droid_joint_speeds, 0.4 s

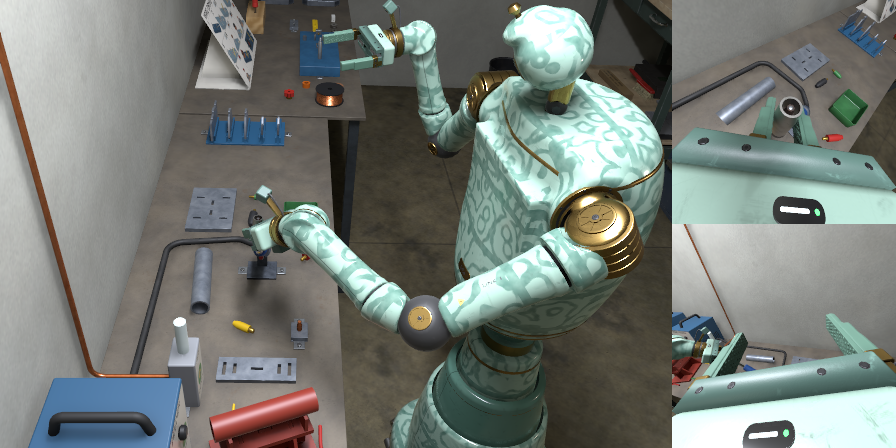R joints 3 36 63 140 -128 91 -36, 361 -440 454, 98 17 -7, 18 -98 11, 110. L joints 62 5 -65 74 -140 50 -14, 577 -140 189, 43 -72 -55, -86 -51 0, 24. Torso joints 394. Base. Camera 634 945 1067, -17 -77 -62, -98 17 5

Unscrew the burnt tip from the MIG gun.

[0.13, 0.24, -0.53, 0.15, -0.54, 0.33, 1.26, 0.64, 0.08, 0.03, 0.01, 0.10, -0.03, 0.11, 0.06, 0.87, 0.001, 0.000, 0.000, 0.000]
